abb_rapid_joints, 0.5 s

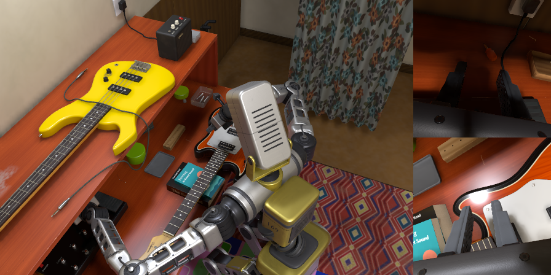R joints 90 48 -71 128 -107 90 -106, 428 -128 159, 51 15 -85, 10 -99 -12, 24. L joints 66 83 -73 97 -137 26 52, 574 486 113, 90 9 -43, 12 -99 5, 40. Torso joints 222. Base. Camera -418 699 1368, 50 -47 -73, -71 -71 -3
T_ROB_R: MoveAbsJ [89.5,48.3,-71.4,128.3,-107.1,89.6,-106.3], vmax, fine, tool0;
T_ROB_R: g_MoveTo 24.4;
T_ROB_L: MoveAbsJ [65.6,82.6,-73.0,96.6,-137.4,26.2,52.0], vmax, fine, tool0;
T_ROB_L: g_MoveTo 39.6;
Set_torso [222.4];
Set_base [0.0,0.0,0.0];

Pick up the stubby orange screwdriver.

T_ROB_R: MoveAbsJ [89.7,48.3,-71.3,128.2,-106.9,89.6,-106.4], vmax, fine, tool0;
T_ROB_L: MoveAbsJ [73.7,59.9,-74.7,73.2,-140.4,45.4,55.0], vmax, fine, tool0;
Set_torso [221.1];
